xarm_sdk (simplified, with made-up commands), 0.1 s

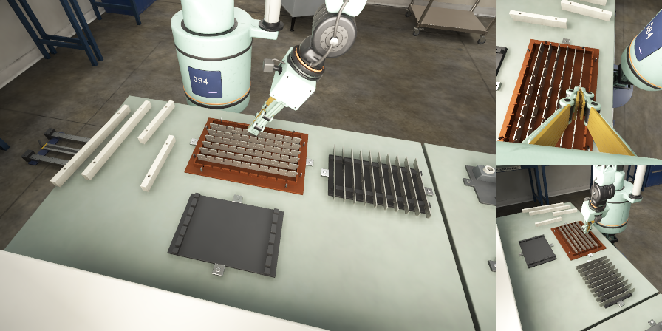R 355 233 46, 0 -43 -90, -100 0 0, 1. Camera 909 311 581, -60 -10 -79, -20 98 3
arm.set_servo_cartesian([354.8, 233.1, 46.3, -180.0, -25.3, -90.2])
arm.set_gripper_position(6)

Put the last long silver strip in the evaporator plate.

arm.set_servo_cartesian([355.2, 234.0, 46.3, -180.0, -25.3, -90.2])
arm.set_gripper_position(54)
